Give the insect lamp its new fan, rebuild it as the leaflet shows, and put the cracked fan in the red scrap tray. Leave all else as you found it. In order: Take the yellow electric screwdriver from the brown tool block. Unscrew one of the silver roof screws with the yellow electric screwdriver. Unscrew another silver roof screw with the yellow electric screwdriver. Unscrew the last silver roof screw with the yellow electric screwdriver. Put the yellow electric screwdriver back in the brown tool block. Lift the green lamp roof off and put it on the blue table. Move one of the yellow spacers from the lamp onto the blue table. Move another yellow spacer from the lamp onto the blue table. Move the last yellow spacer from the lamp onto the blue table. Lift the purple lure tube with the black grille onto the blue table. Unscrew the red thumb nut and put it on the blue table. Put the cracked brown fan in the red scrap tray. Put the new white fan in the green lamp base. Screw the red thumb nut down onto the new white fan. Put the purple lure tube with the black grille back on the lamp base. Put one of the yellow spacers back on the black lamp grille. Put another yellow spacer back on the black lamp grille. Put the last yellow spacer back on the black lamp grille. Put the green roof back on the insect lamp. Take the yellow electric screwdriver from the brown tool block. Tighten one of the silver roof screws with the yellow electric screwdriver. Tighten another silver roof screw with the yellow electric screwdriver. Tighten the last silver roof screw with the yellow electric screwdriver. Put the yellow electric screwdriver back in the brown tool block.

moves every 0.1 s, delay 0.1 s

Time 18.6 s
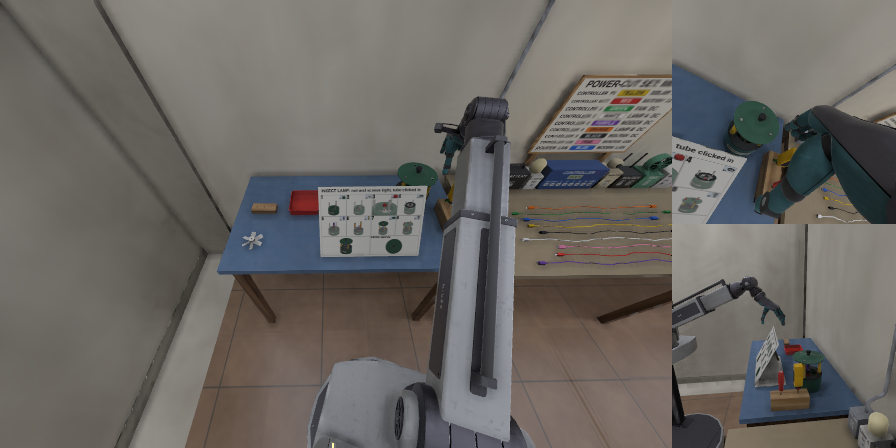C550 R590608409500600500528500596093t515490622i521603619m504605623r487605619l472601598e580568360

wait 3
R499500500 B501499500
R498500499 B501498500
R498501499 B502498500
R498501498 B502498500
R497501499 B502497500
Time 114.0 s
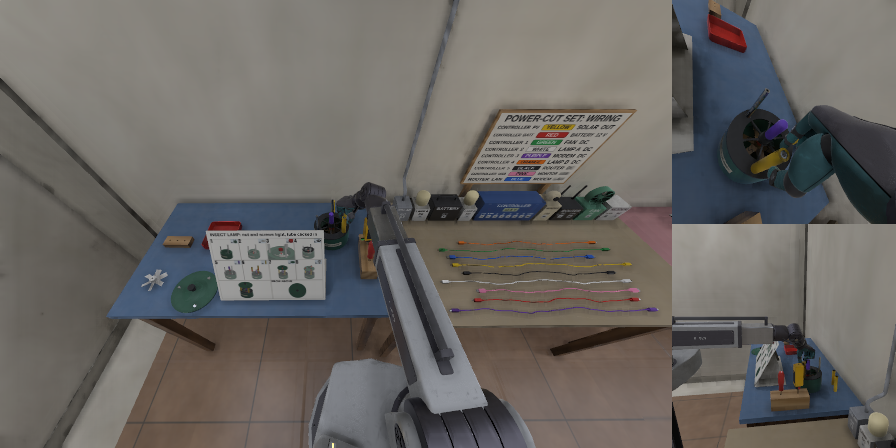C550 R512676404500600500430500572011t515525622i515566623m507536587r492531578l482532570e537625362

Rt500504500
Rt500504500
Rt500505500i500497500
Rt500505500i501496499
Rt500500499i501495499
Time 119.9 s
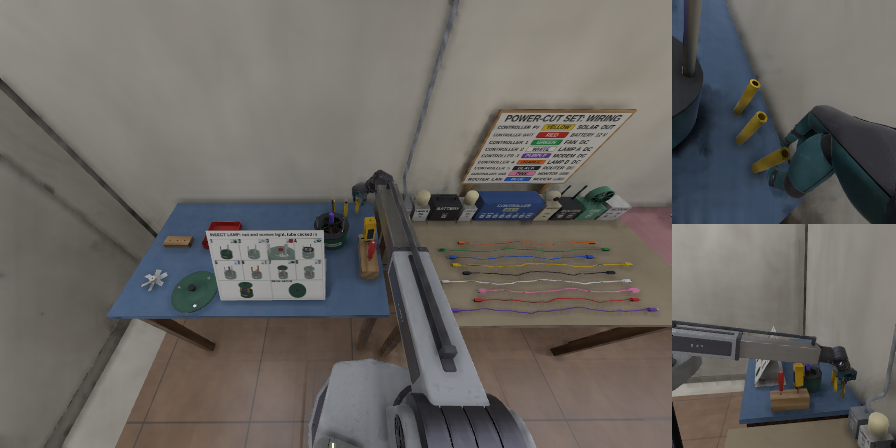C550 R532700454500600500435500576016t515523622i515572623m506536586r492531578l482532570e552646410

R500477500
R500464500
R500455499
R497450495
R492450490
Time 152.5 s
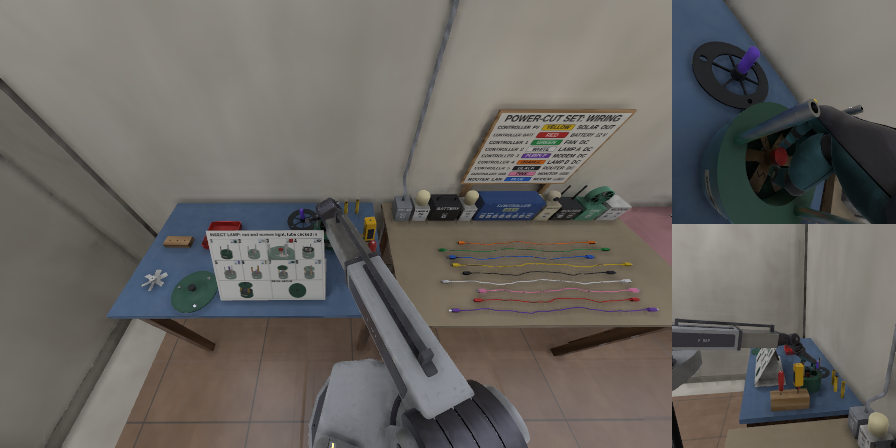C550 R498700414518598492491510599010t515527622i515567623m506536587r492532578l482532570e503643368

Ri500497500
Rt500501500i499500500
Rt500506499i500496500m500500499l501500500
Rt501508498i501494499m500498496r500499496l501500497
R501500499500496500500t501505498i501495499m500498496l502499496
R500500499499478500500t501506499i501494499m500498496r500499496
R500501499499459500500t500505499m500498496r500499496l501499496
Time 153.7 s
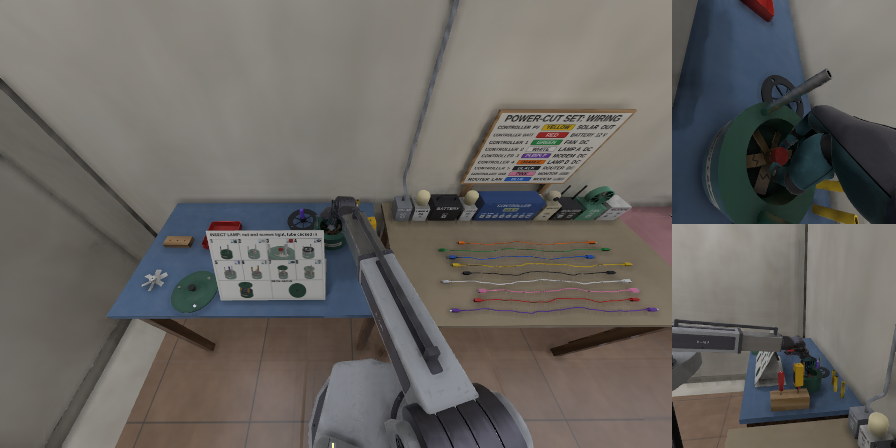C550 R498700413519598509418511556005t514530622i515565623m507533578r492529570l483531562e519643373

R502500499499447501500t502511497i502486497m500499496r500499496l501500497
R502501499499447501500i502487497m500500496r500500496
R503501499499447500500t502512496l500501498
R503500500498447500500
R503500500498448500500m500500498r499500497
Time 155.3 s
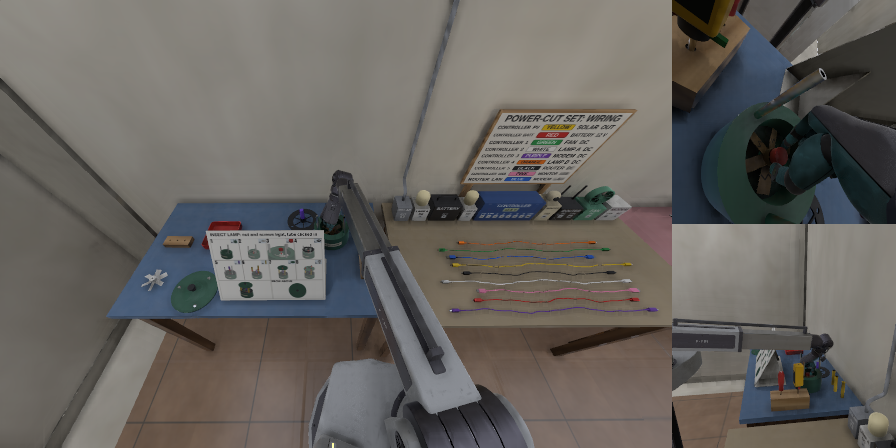C550 R498700413486598515468510406004t515530622i515565623m507532570r492528564l482531557e515644409

Rr499500500
Rr500500499
Rt500499500i500501500r500500499
Rt500497500i500502500
Rt501492500i500508500m500500504r500500503l500500502
Rt501493500m500501507l500499506
R500501500i500504500m499503512r500501509l500500510
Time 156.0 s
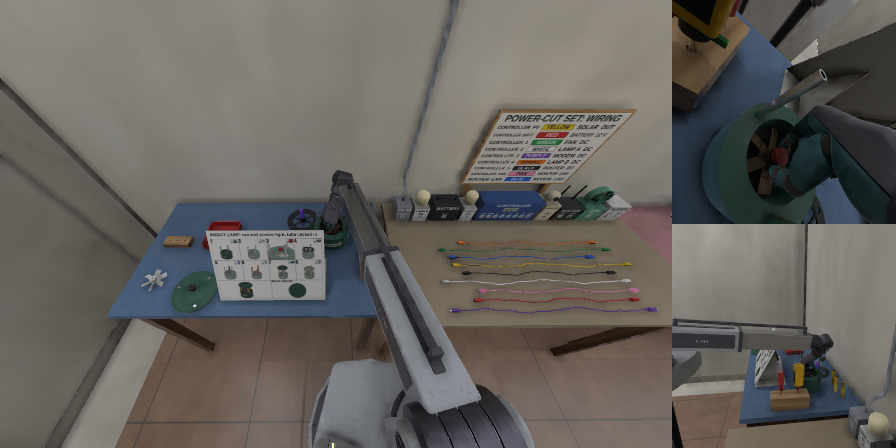C550 R499700413487598515468510406014t515523622i515572623m507532572r492528565l482531558e515644409

R500501500500504500500i500501500m499502509r500501506l500500505
R500500500500522500500m499502505r500501504l500502507
R500499499501541500500m500501503r500501503l500502506
R499499499501550500500m500501503
R499500499500552500500m500501503r499501503l500501502
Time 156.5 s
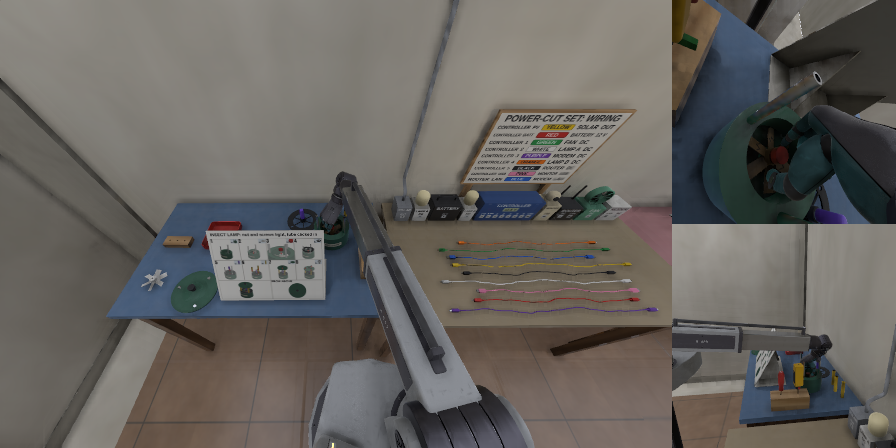C550 R498700413493598519441511420020t515520622i515574623m506535582r492530574l482532568e519644404

R499500500500553501500m500501503r499501502l501500501
R500500500501553501500r499501502l501500501
R500500500501553500500
R499500500501553500500
R499499501502553500500
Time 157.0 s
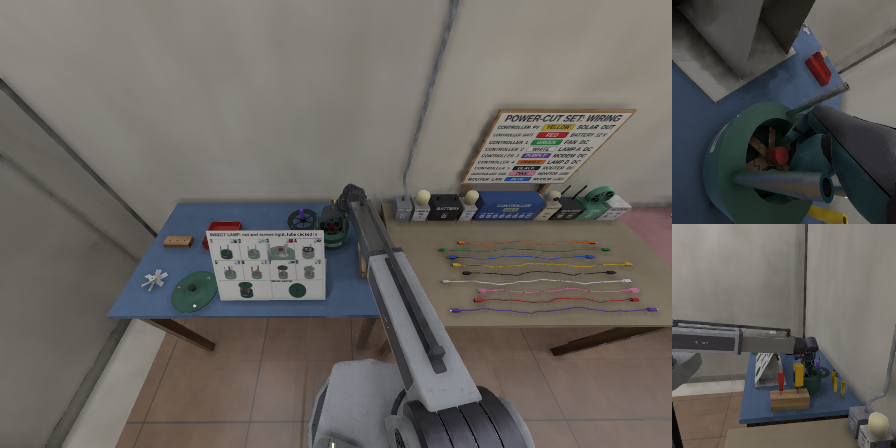C550 R498700413512598516401511503020t515520622i515574623m506536586r491531578l482532570e524643384

R499499501502553500500
R500499501502552500500
R500500501502552500500
R500500502501553500500
R500499502501549499500t500501500i500501500
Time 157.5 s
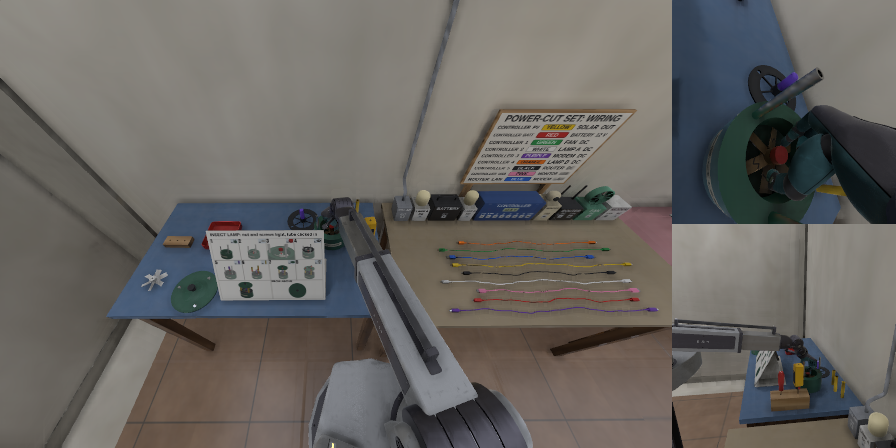C550 R499700413520598499447511584020t515520622i515574623m506536586r491531578l482532570e513643369

R500499502501531499500t500505500i500497500
R500500501501512499500i500497500
Rt500504500
Rt500503500i500497500
Rt500503500
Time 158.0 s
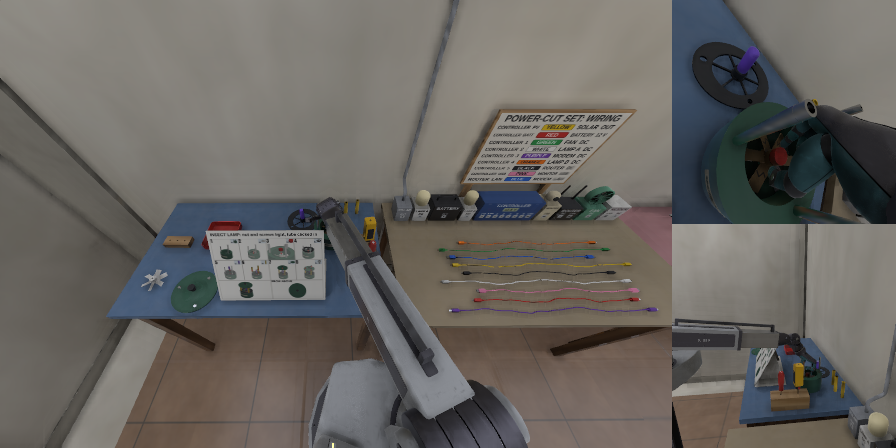C550 R498700414518598491491511599014t515525622i515572623m506536586r491531578l482532570e504643368

Rt500503500
Rt500504500i500498500
hold
Rt500499500i500498500
Ri500497500
hold
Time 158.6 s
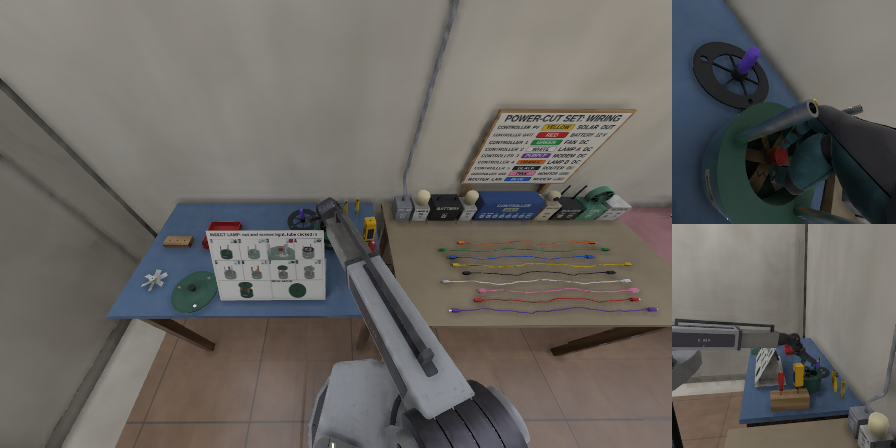C550 R498700414518598491491511599009t515528622i516568623m506536586r491531578l482532570e504643368

Ri500497500
Ri500496499
R501500500500496500500i500495499
R500501499500478500500t500504499i500496499r500500499
R500501498500459500500t501508498i501492499m500499497r500499497l501500498
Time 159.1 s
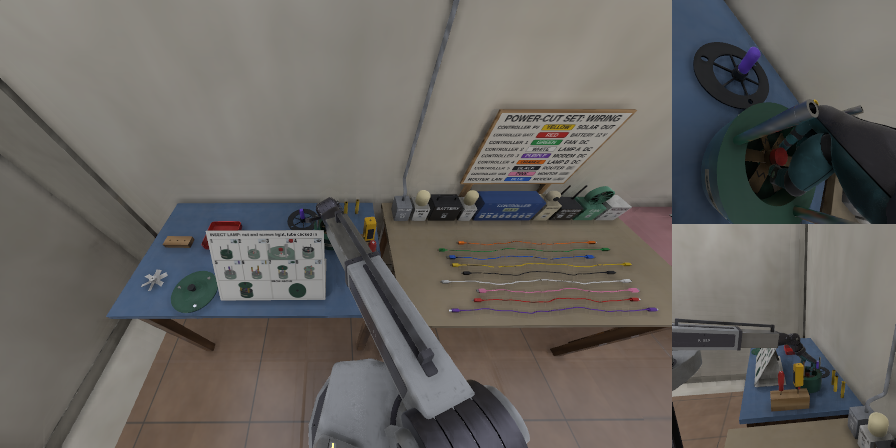C550 R498700414519598492485511598008t515527622i515564622m506536586r491531578l482532570e506643368

R501500498500450500500t501512497i502488498m500498496r500499496l502499496
R501500498500448501500i502487497m500498496r500499496
R502500498499447501500i502486497m500498496r500499496l502499496
R502500499499447501500i502487497m500498496r500499496l501499496
R502500499499447501500m500499496r500499496l501499496
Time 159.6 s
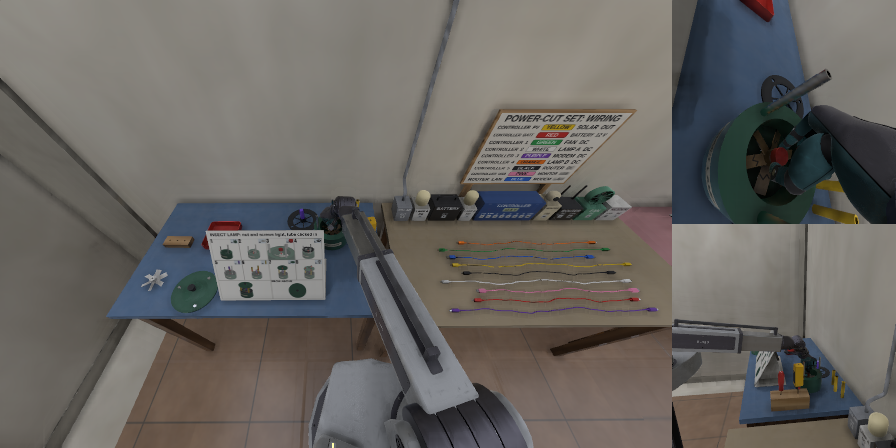C550 R498700413519598509418511556004t515530621i515564623m506534582r491530574l483531566e519643373

R502500499499447501500m500499496r500499496l501500496
R503500499499447501500m500499496r500499496l501500497
R503500500499447501500t501511496m500499496r500499496l501500497
R503500500499447500500m500499496r500499496
R503500500499447500500m500500496r500500496l500501498
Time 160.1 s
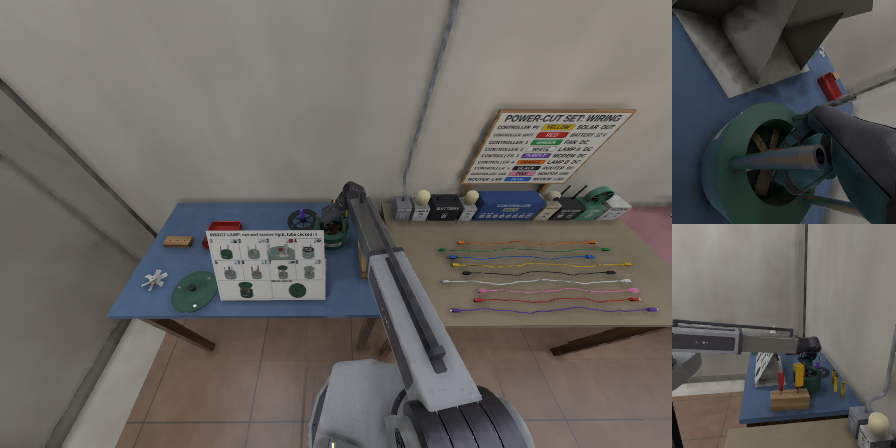C550 R498700413501598521412511454004t516529622i516564622m507532575r492528568l484530559e523644396

R503500501498447499500
R503500501498451499500
R502500501499469499500t500511497m500500498r500500497
hold
R501500500499498500500
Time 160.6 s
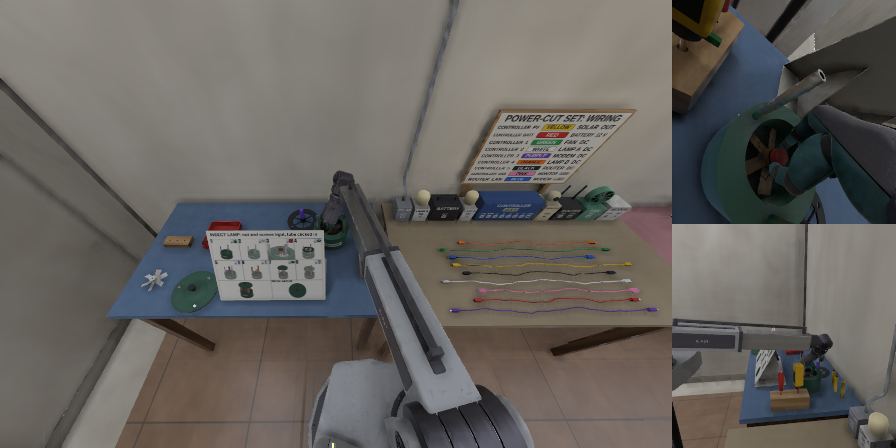C550 R498700413487598516466511406004t516530621i516564622m507532572r492529566l483531557e515644408

hold
hold
Rt500508498i501491498
Rt500503499i500497499r500500499
Rt500499500i500501500r500500501l500500501
Rr499500500l500499500
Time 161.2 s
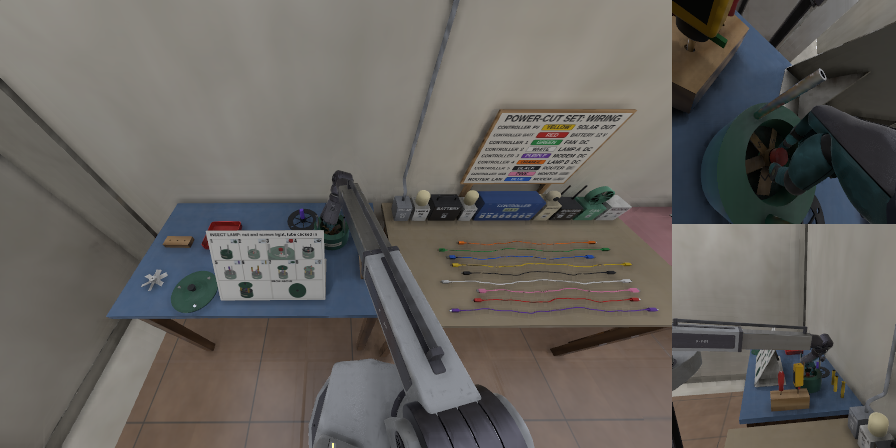C550 R498700413487598515468510406005t516529622i515564622m507532571r492528565l483531557e515644409

Rt500499500r500500499l501500500
Rt500499500i500501500r500500499l501500500
Rt500497500i500503500l500501500
Rt500494500i500508500m500500503r500500503l500500502
Rt500494500i500508500m500502506r500501505l500500508
Rm500500509r500501505l500499508
R501500500500504500500m500502510l499501506
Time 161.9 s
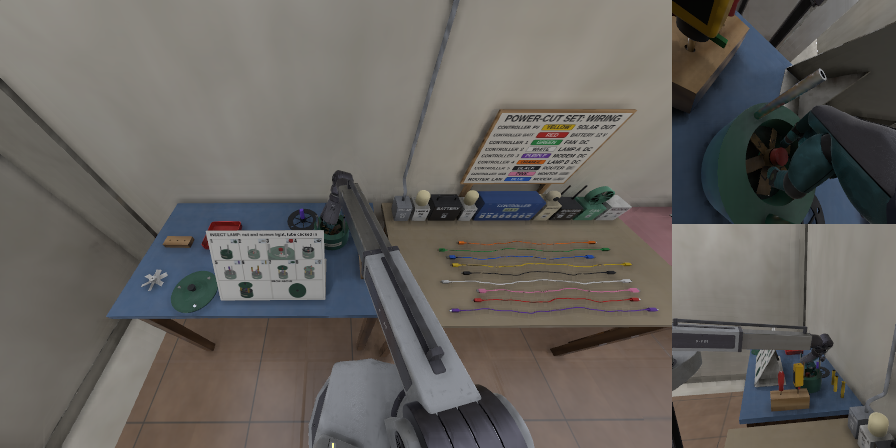C550 R498700413487598515468510406015t515523622i516572623m507533573r492529568l483531559e515644409

R500500500501521500500m500503506r500501503l500501504
R500500500501541500500m500503506r500501503
R500499499500551500500m500501503r500501503l500501502
R499499499500553500500m500501503r499501503l500501502
R499500500501552501500m499501502r499501503l500501502
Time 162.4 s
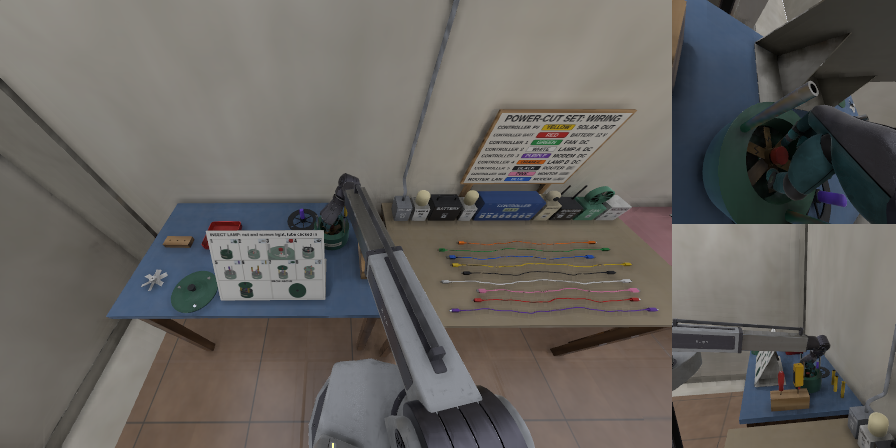C550 R498700413499598520421511440019t515521622i516574623m507535585r492530575l482532566e523643397

R499500500501552501500l500501502
R500500500501553501500m500500501r500500502l500500502
R500500501501553500500
R500500501501553500500
R499499501501553500500l500500502
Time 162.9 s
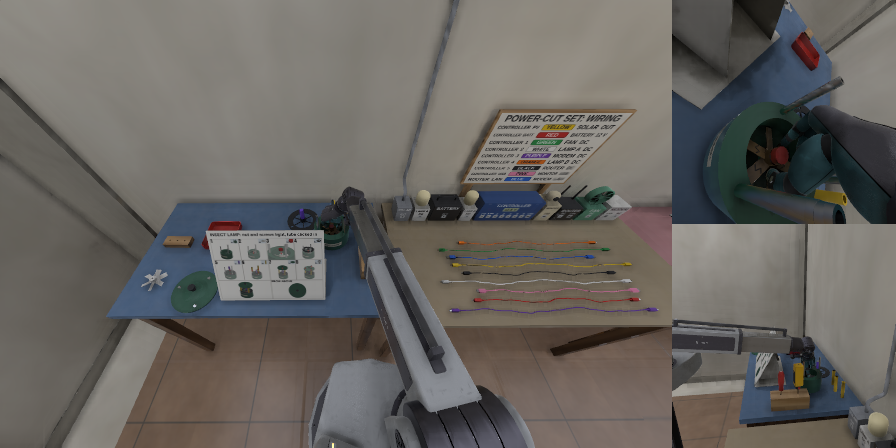C550 R499700413514598513403511522020t515521622i516574623m506536587r491531578l482532569e523643380

R499499501502553500500
R499500501502552499500
R500500501501552499500
R500499502501549499500t499501500i499501500
R500499502502531499500t499504500i499498500
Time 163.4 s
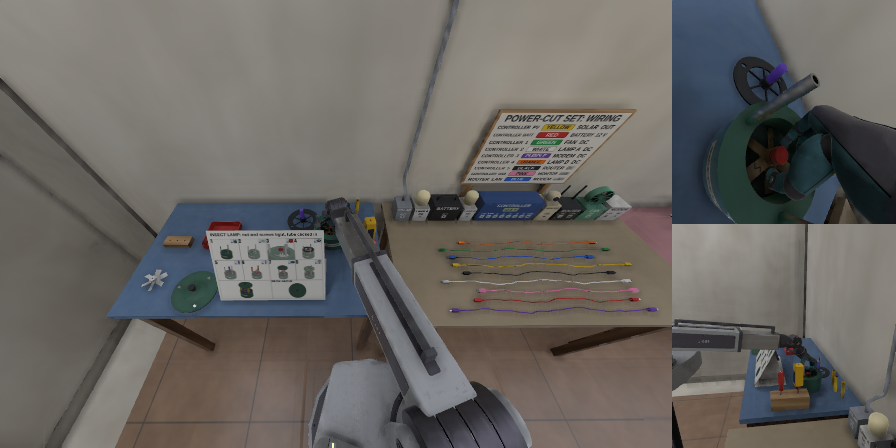C550 R499700413519598495464512593020t515521622i516574623m507536587r491531579l482532570e509643368

R500500501502512499500
Rt500504500
Rt500504500i500498500
Ri500497500
Rt500503500
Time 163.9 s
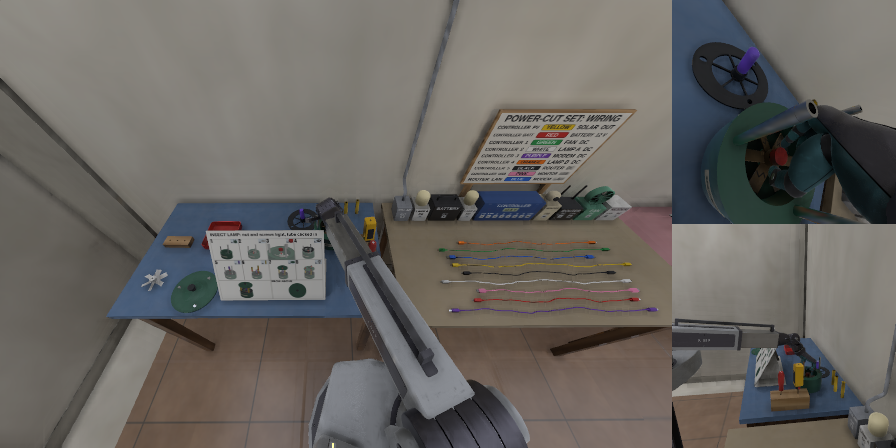C550 R498700414518598492491510599014t515526622i515572623m507536587r491531579l482532570e503643367

Rt500504500
Ri500499500
Rt500499500i500498500
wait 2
Ri500498500
hold
Ri500498500
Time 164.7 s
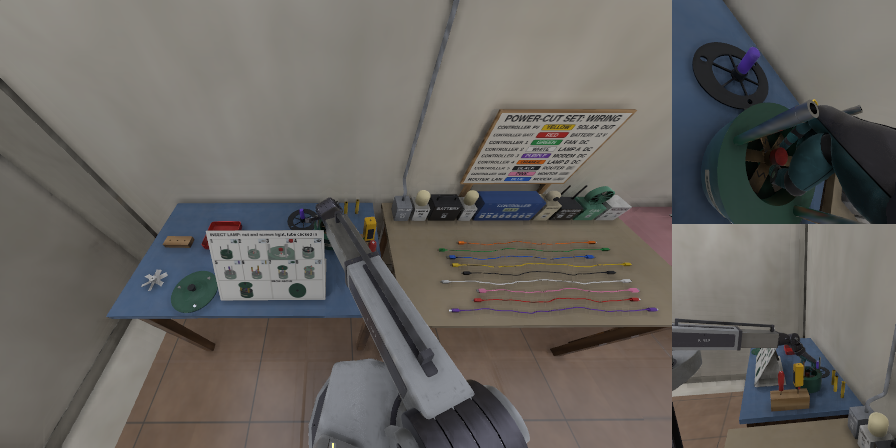C550 R498700414518598492491510599010t515527622i515567623m507536587r491531579l482532570e503643367

Ri500498500
R501500500500496500500i500498500
R501501499499478500500i500499500
R501501498499459500500t501505499i501497500m500500499r500500499l501500500
R501500498500450500500t501509498i501492499m500499496r500499496l501500497
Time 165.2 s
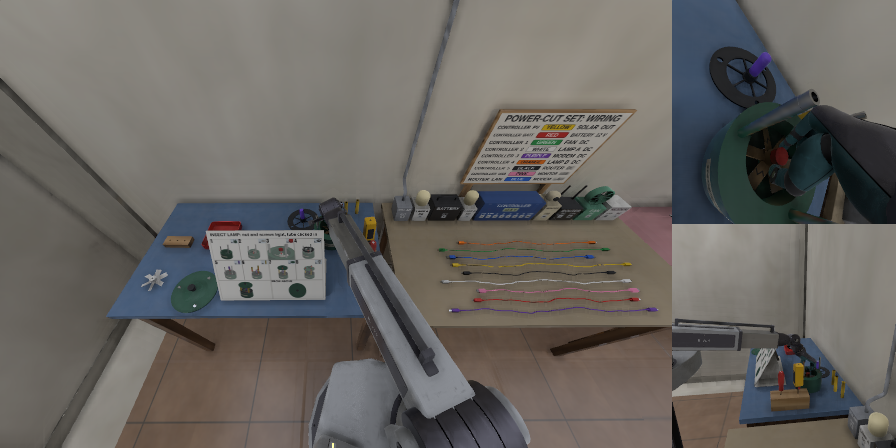C550 R498700413521598497461511592008t515528622i515566623m507536587r491531579l482532570e509643368

R501500499500448501500t501512497i501488498m500498496l502499496
R501500499499447501500t501510497i502489498m500498496r500499496l502499496
R502500499499447501500t501512497i502488498m500498496r500499496l502499496
R502500499499447501500m500498496r500499496l501499496
R502500499499447501500m500499496r500499496l501499496
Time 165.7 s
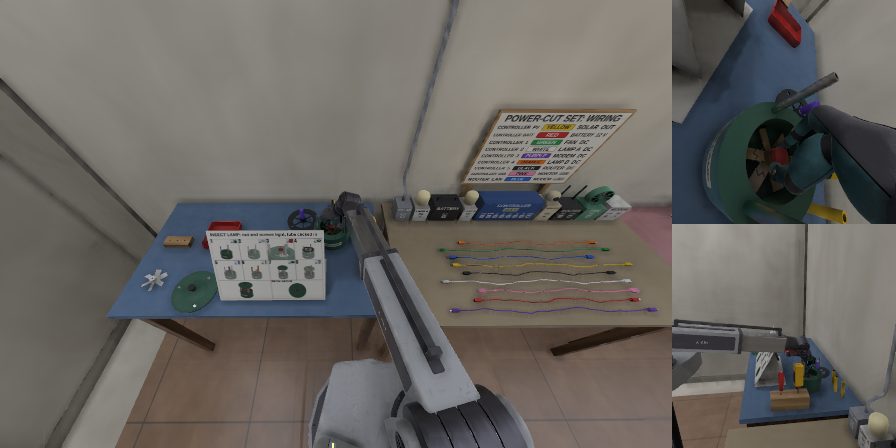C550 R498700413515598515403512520004t515530622i516564623m507533580r492530573l484531564e523643380

R502500499499447501500t501512496m500499496r500499496l501499496
R503500499499447501500m500499496r500499496l501500497
R503500500499447500500m500499496r500499496
R503500500498447500500m500499496r500499496l500501499
R503500501498448500500
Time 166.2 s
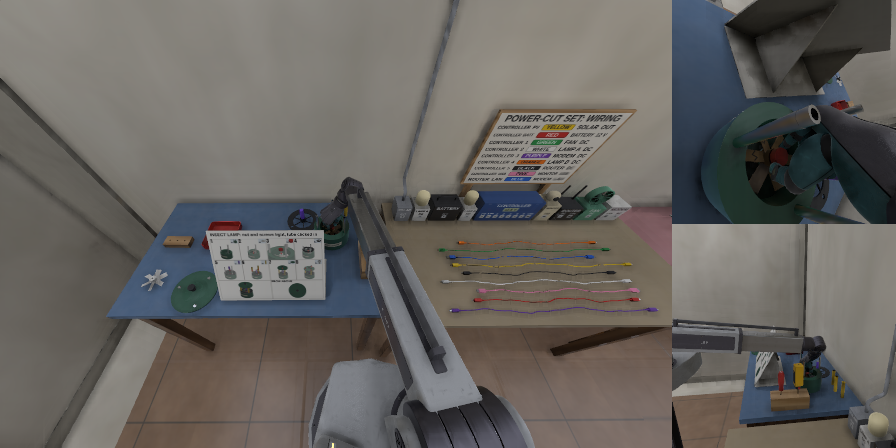C550 R498700413497598521422511438003t515530622i516564622m507532574r492528569l484530559e523644396

R503500501499451499500m500500497r500500496l500501499
R502500501499469499500
R501500501499489499500
Rm500501498r500501497
hold
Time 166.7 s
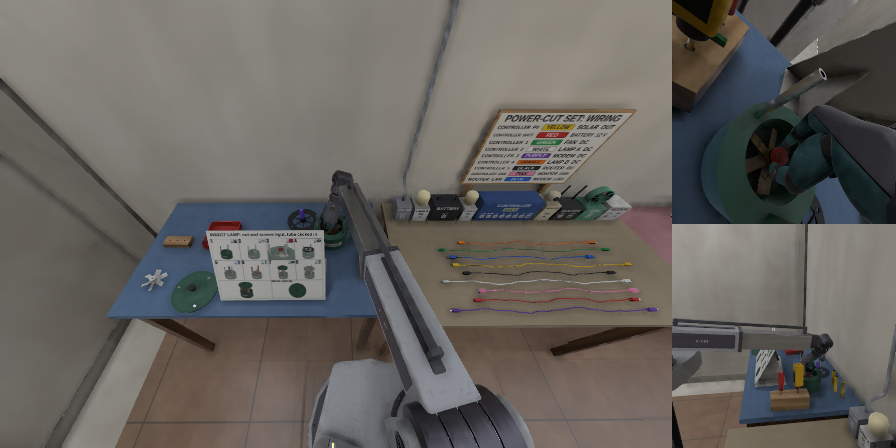C550 R498700413487598515468510406003t515530622i516564622m507532571r492528566l483531557e515644409

R501500500500500500500t501509497i501492498m500500499r500500498l501500500
Rt500503499i500497499m500500501r500499500l500500501
Rt500499500i500501500m500499501r500500501l500500501
Rr500500501
Ri500501500
R501500500t500499500
Rt500497500i500503500
Rt500493500i500508500m500501503r500500503l500500503
Rt500493500i500510500m500501506r499501505l500500504
Ri499506500m500501506l499501509
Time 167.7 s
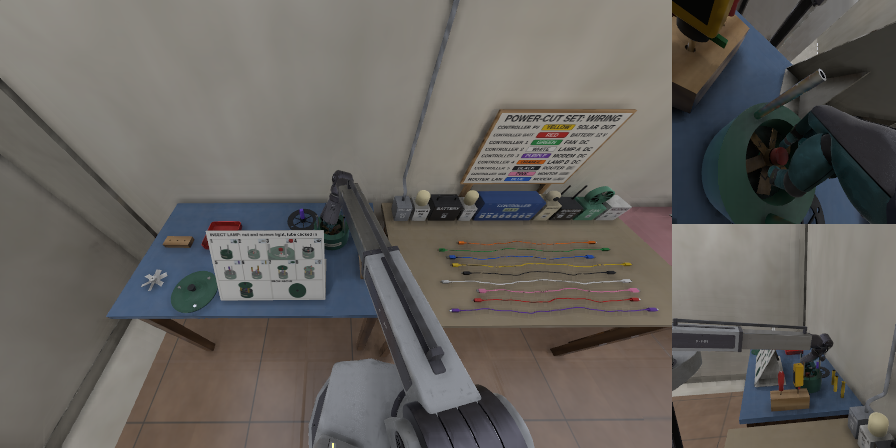C550 R498700413487598515468510406015t515522622i516573623m507532574r492528569l483531560e515644409

Rm500503510r500501503l500500505
Rr500501503l500500503
R501500500500503500500i500499500m499502507r500501503l500500505
R500500500500521500500m499501503r500501503
R500500500500541500500m500501503r500501503
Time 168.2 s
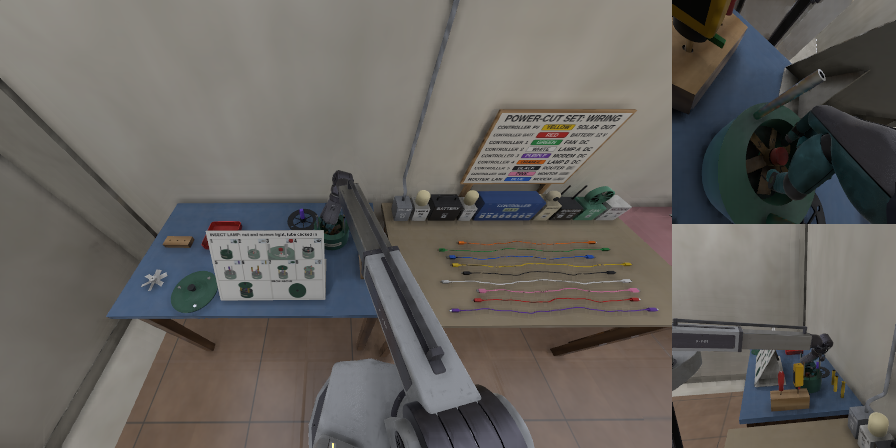C550 R498700413488598516463511408020t515520622i515575623m506535584r492530575l482531567e515644408

R500499499500551500500m500501502r500501502l500501502
R499499499501553500500l500501502
R499500499501553501500
R499500500501553501500
R499500501501553501500
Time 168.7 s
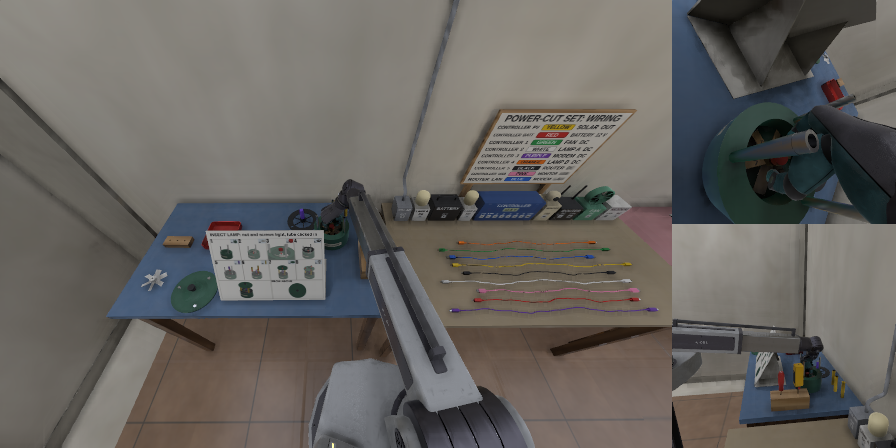C550 R498700413506598519404511475020t515520622i515575623m506536587r492531578l482532570e524643392

R499500501501553500500
R500500501501553500500
R500499501502552500500
R500499501502552500500
R499499501501552499500
